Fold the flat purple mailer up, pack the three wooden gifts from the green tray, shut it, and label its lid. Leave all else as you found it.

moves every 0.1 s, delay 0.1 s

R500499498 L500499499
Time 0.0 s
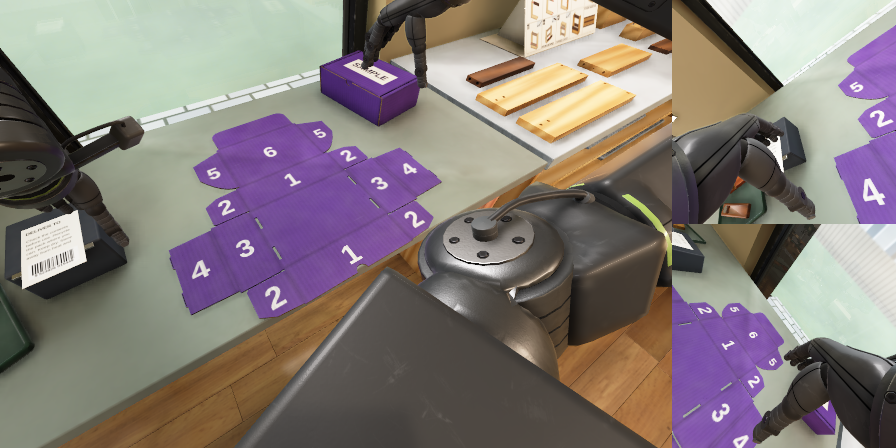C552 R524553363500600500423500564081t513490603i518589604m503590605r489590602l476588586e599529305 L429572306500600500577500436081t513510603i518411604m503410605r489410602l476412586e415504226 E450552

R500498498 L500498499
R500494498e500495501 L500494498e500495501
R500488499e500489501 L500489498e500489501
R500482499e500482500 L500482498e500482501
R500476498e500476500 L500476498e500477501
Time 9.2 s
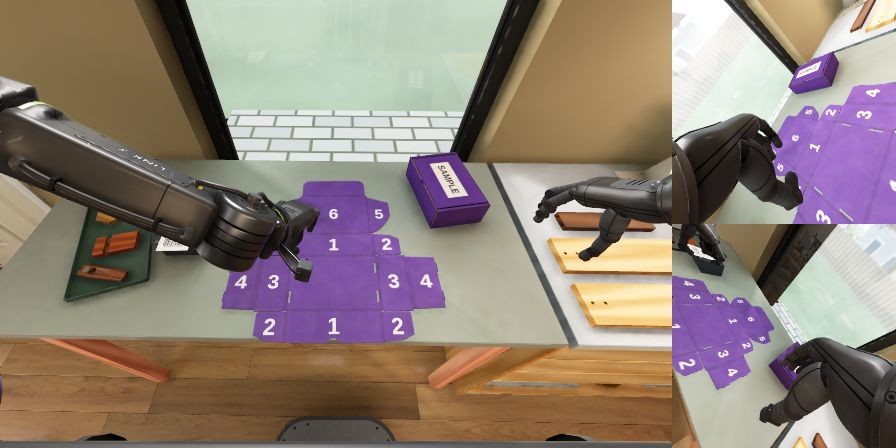C552 R580586309500600500455500589064t513503605i518578606m503580605r490581602l477581589e629538223 L486609320497599512453509412024t513486591i513435592m505463562r492466555l482467550e413526297 E500552

R435552514501478500500 L454560473506523502500e431581451
R436552514501479500500i500501500l500501500 L454560472506523503500e440572438
R437552514501479501500 L454560473506523503500e449560431
R438552514501479501500l500502500 L454560473506523503500e460545432
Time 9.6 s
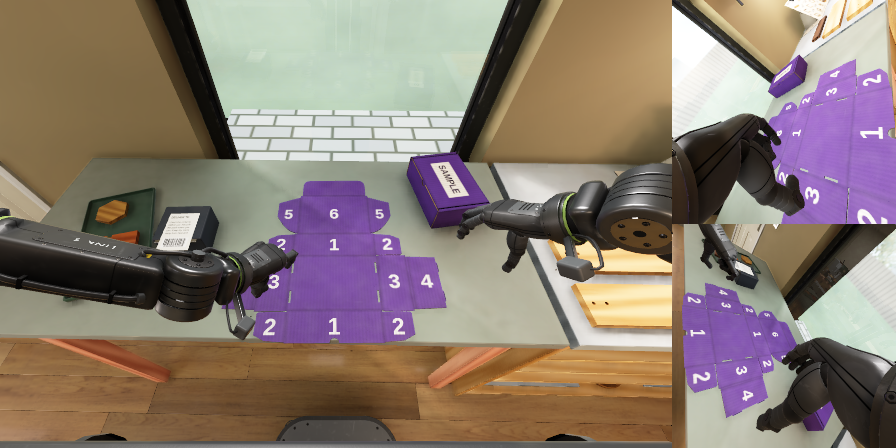C552 R560602314500600500435500576070t513498605i518581605m503581605r490581602l477581589e632555244 L473628312499598518432513428028t513489591i513433591m505463563r492466555l482467550e392552284 E500552

R437552514501479500500 L457563478506521503500e473535444
R437553514501478500500 L462567486505518503500
R437552515500478500500e458553550 L472565495503513502500
R438553515500478500500 L483557503
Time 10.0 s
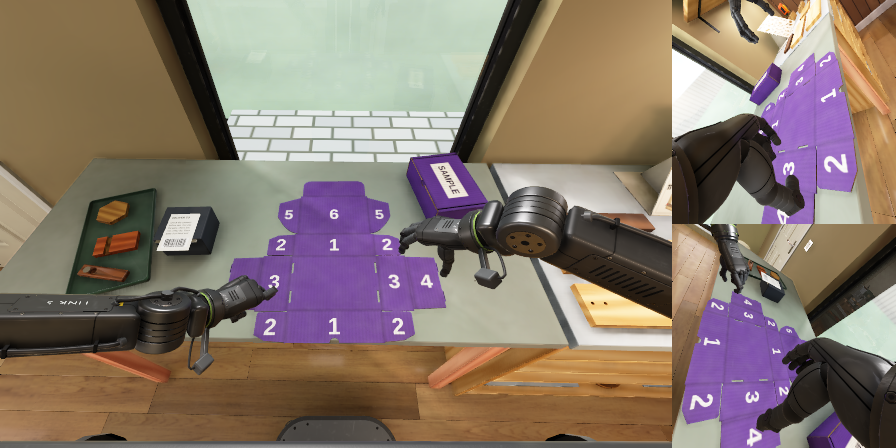C552 R541620319500600500419500559070t513498605i518581605m503581605r490581602l477580590e624576263 L460649307501597525417515445028t513489591i513432591m505463563r492466555l482467550e381566266 E500552

R438553515501479500500l499502499 L492541505
R439553515501479500500 L497523504
R444555516501480500500
R452560519501483500500
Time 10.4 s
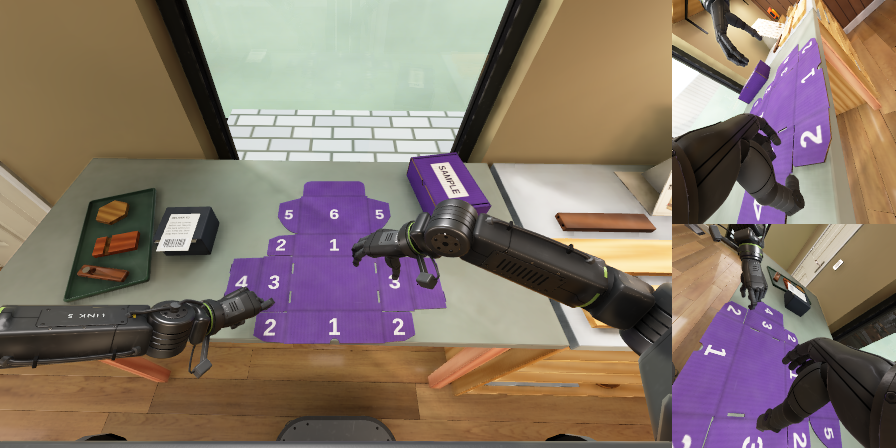C552 R521636324500600499408500539070t513498605i518581605m503581605r490581602l477579590e609590276 L457661308501597525415514450028t513489591i513432591m505463563r492466555l482467550e383574265 E500552

R465560520501487500500
R479554519
R491540515
R499523509
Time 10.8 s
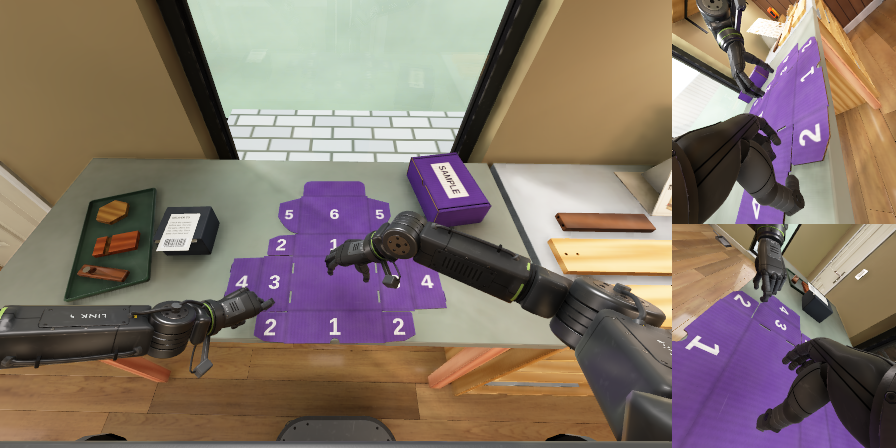C552 R510655330500600499403500525070t513498605i518581605m503581605r490581602l477579590e594599283 L457662309501597525415514449028t513489591i513432591m505463563r492466555l482467550e384574265 E500552

hold
R502503501
hold
hold
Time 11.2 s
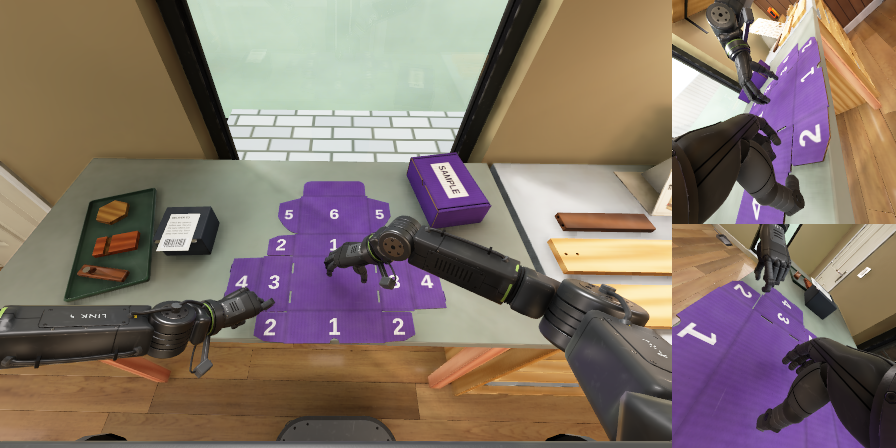C552 R509659332500600500403500525070t513498605i518581605m503581605r490581602l477579590e590601284 L457662309501597525415514449028t513489591i513432591m505463563r492466555l482467550e383574265 E500552

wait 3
R502499498 L501499498
hold
hold
R501499499 L501499499
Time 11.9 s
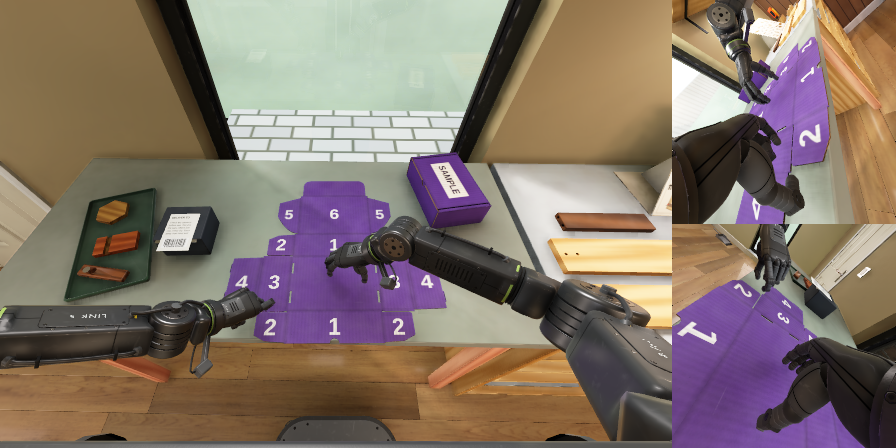C552 R510659332500600500403500525070t513498605i518581605m503581605r490581602l477579590e591601284 L457662308501597525415514449028t513489591i513432591m505463563r492466555l482467550e383574265 E500552

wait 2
R501502499 L502503499
R501505499 L503507498500501500500
R501509498 L504510498
R501512498 L504512498500501501500
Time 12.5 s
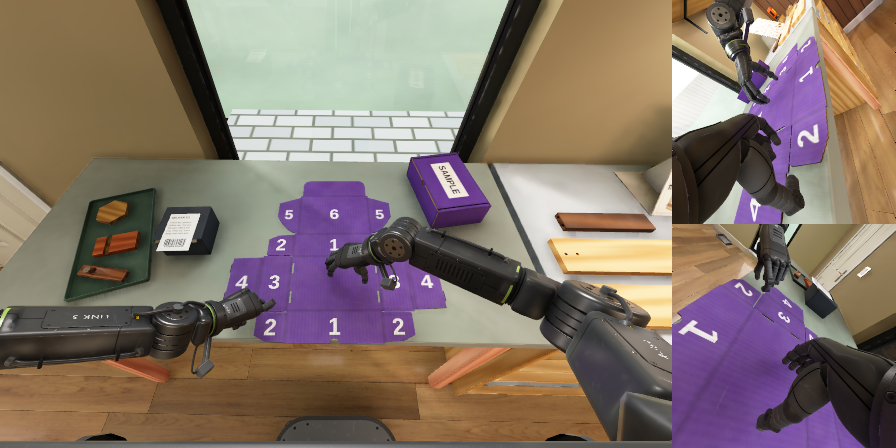C552 R510660332500600500403500525070t513498605i518581605m503581605r490581602l477579590e591601284 L458663308502597525415514450028t513489591i513432591m505463563r492466555l482467550e384575266 E500552

R501513498 L505511499
R501513499 L506510499
R501511499 L509506499
R501510498 L511503499
